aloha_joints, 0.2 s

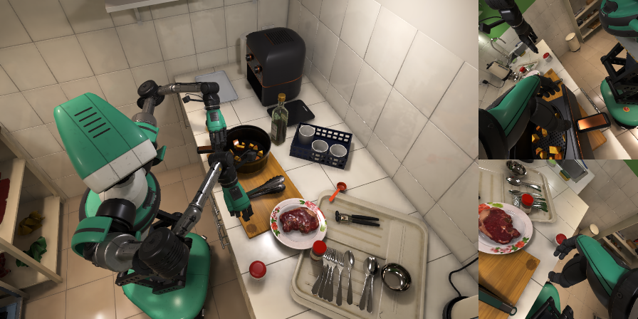R joints 132 19 -104 100 98 -103 135, 458 -33 195, 0 14 -99, 50 -86 -12, 36, tips 15 21 125, 23 72 125, 6 73 126, -10 40 66, -21 39 60. L joints 100 102 -71 124 135 -82 -45, 316 293 190, -4 -9 -100, -29 95 -7, 70, tips 15 -4 125, 21 -89 126, 4 -89 125, -13 -90 122, -27 -91 109. Torso joints 242. Base. Camera 509 -565 1123, -6 63 -77, 100 6 -4
[1.746, 1.781, -1.244, 2.163, 2.350, -1.433, -0.791, 0.73, 0.015, -0.004, 0.125, 0.021, -0.089, 0.126, 0.004, -0.089, 0.125, -0.013, -0.090, 0.122, -0.027, -0.091, 0.109, 2.309, 0.335, -1.808, 1.748, 1.715, -1.791, 2.355, 0.37, 0.015, 0.021, 0.125, 0.023, 0.072, 0.125, 0.006, 0.073, 0.126, -0.010, 0.040, 0.066, -0.021, 0.039, 0.060, 0.242, 0.000, 0.000, 0.000]

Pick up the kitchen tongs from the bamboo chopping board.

[1.808, 1.921, -1.354, 2.163, 2.470, -1.448, -1.043, 0.73, 0.015, -0.004, 0.125, 0.021, -0.089, 0.126, 0.004, -0.090, 0.125, -0.013, -0.090, 0.122, -0.027, -0.092, 0.108, 2.321, 0.136, -1.851, 1.643, 1.772, -1.768, 2.468, 0.38, 0.015, 0.021, 0.125, 0.023, 0.072, 0.125, 0.006, 0.073, 0.126, -0.010, 0.040, 0.066, -0.021, 0.040, 0.059, 0.244, 0.000, 0.000, 0.000]
